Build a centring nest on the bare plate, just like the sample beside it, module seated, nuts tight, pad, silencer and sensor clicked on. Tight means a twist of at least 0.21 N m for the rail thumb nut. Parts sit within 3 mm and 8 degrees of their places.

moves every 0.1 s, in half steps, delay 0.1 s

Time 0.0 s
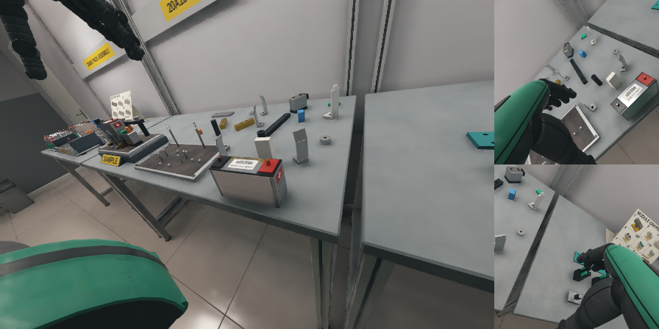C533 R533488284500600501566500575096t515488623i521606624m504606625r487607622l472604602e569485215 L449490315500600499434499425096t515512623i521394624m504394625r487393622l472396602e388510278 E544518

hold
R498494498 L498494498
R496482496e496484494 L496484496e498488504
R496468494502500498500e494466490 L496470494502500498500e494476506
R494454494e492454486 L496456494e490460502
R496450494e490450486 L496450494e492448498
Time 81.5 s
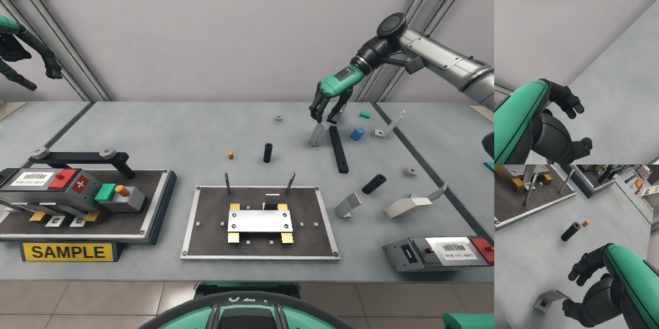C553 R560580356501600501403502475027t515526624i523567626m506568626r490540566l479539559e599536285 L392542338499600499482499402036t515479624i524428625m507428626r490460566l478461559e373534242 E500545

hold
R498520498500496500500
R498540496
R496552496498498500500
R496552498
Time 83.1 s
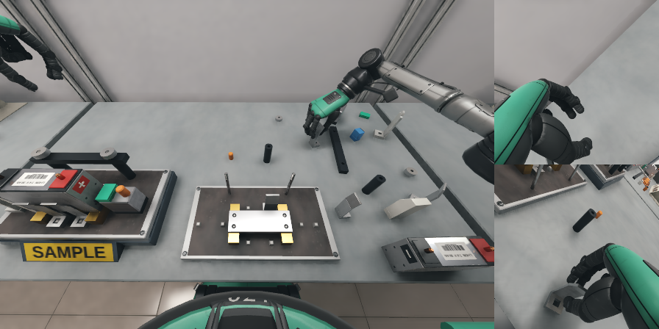C552 R559596356502600500404502473015t515531625i523561626m506561626r490540566l479539559e598542285 L392543338499600499482499402036t515479624i524428625m507428626r490460566l478461559e373534242 E500545

Rt500505500i500494500m500495500
Rt500504500i500496500m500496500
Rt500504500i500498500m500496500
Rt500505500i500501500m500495500
Rt500502499i500498499m500499499
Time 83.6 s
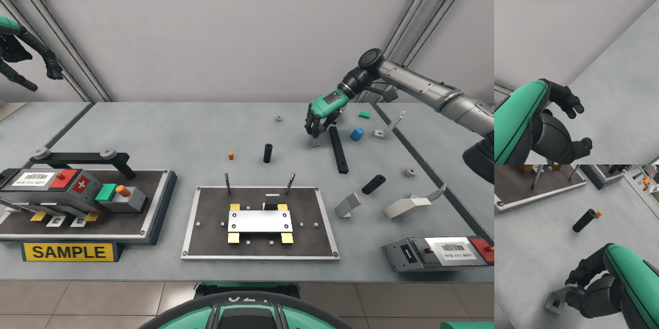C552 R559596356502600500404502473002t515537625i524554626m506554626r490540566l479539559e598542285 L392543338499600499482499402036t515479624i524428625m507428626r490460566l478461559e373534242 E500545

Rt501507497i499495498m500497498r500500498l500500499
Rt501513495i499493497m500495496r500500497l500500497
Rt501514495i498493498m499494497
Rm499494497r500500497l501500498
Rr500500497l501501498
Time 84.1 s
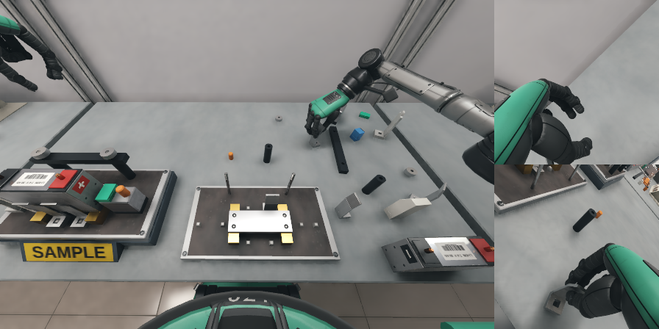C553 R559596356502600500404502473000t515539624i524553625m506554625r490540563l479539556e598542285 L392543338499600499482499402036t515479624i524428625m507428626r490460566l478461559e373534242 E500545

Rl501501498
Rr500500497l500500498
R500488500l500500498
R500470500r500501497l500500498
R500450498
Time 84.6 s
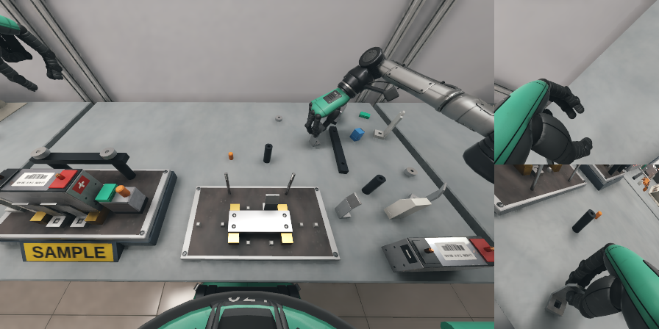C553 R559594356501600500404501473000t515539624i523553626m506553625r490540559l479540553e598542285 L392543338499600499482499402036t515479624i524428625m507428626r490460566l478461559e373534242 E500545

R500434498r500501498l500501498
R500422498
R500412500
R500416500r499501499
R498424498e494464506
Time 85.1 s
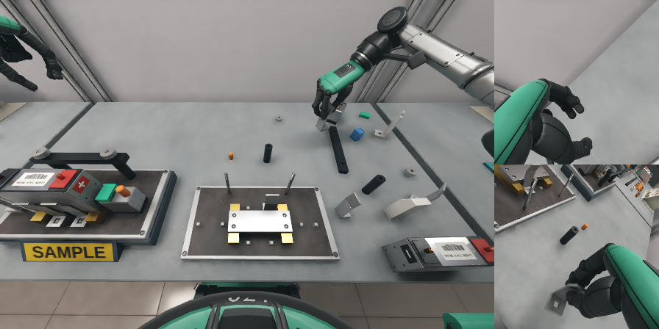C552 R559575356501600501404501473000t515539624i523553626m506553625r490541557l478541551e598536285 L392543338499600499482499402036t515479624i524428625m507428626r490460566l478461559e373534242 E500545

R500438498
R500452500r500502499l500501500
R500470500
R500486500
hold
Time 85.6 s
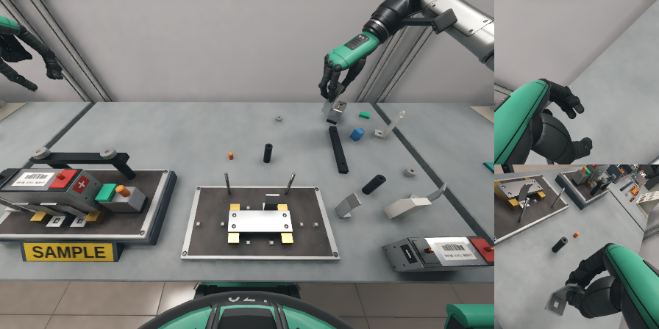C553 R559562356501600500404501473000t515539624i523553626m506553625r490543556l478542551e597529286 L392542338499600499482499402036t515479624i524428625m507428626r490460566l478461559e373534242 E500545

hold
R500498498
R498498496500498500500
R485498483500490500500
R468500467500480500500
R452500450500472498500
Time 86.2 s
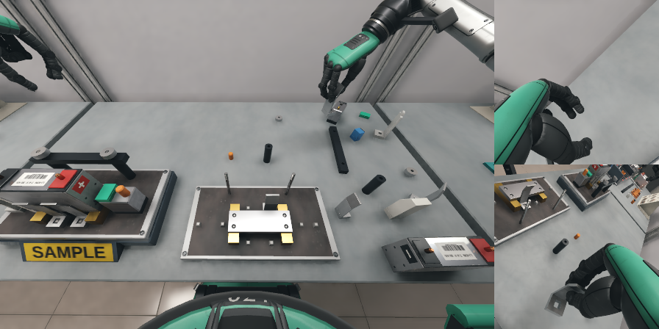C553 R558562354501600500405501470000t515539624i523553626m506553625r490543556l478542551e597529286 L392542338499600499482499402036t515479624i524428625m507428626r490460566l478461559e373534242 E500545

R441500437498466498500
R432500427496460500500e506502496
R428500421496456500500e502500498
R426500419498456500500e494504506
R424500422498456500500e486506511
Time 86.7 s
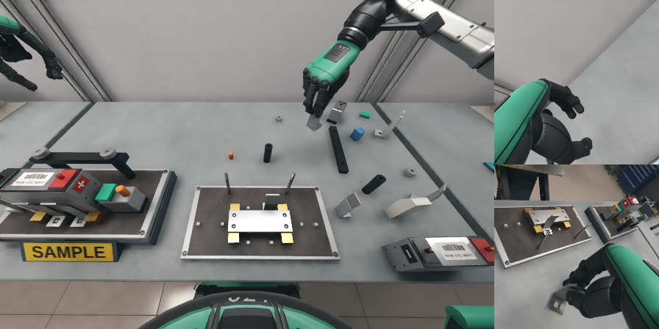C553 R543562336503600500420502441000t515539624i523553626m506553625r490543556l478542551e599531284 L392542338499600499482499402036t515479624i524428625m507428626r490460566l478461559e373534242 E500545

R424500422496454498500e479504517
R424500420496454498500e473502521
R424502422496456500500e467504524
R424500422496456500500e459502526
R424500420496456500500e453500528
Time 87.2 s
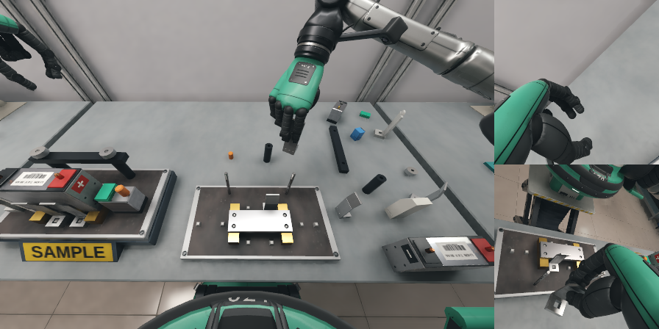C553 R525562316504600500448502415000t515539624i523553626m506553625r490543556l478542551e594532288 L392542338499600499482499402036t515479624i524428625m507428626r490460566l478461559e373533242 E500545

R426504421498456500500e449502528
R430518427498458500500e443508529
R435534433498462500500e443516525
R452552450498470502500e457526516
R470564469500480502500e474530507
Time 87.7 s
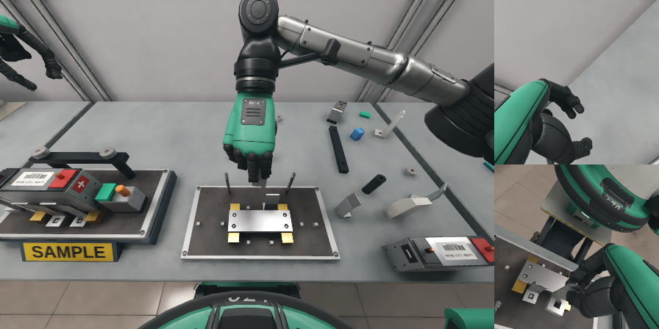C553 R505567293505600500489500401000t515539624i523553626m506553625r490543556l478542551e579533295 L392542338499600499482499402036t515479624i524428625m507428626r490460566l478461559e373534242 E500545

R487560485e490528502
R496544494500498502500e498520500
R500524500
hold
hold
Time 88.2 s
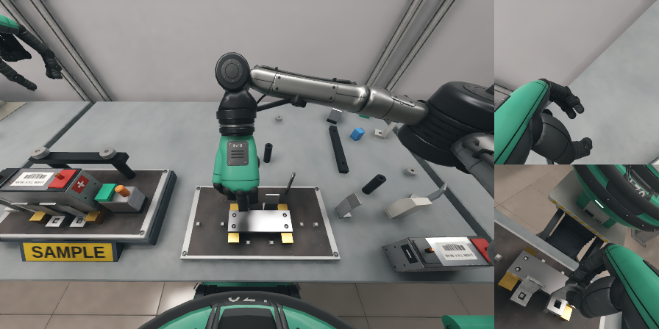C553 R500580288504600500499500400000t515539624i523553626m506553625r490543556l478542551e575539296 L392542338499600499482499402036t515479624i524428625m507428626r490460566l478461559e373534242 E500545

hold
R500500500500502502500
R500504502
R500514502500502500500
R500524500
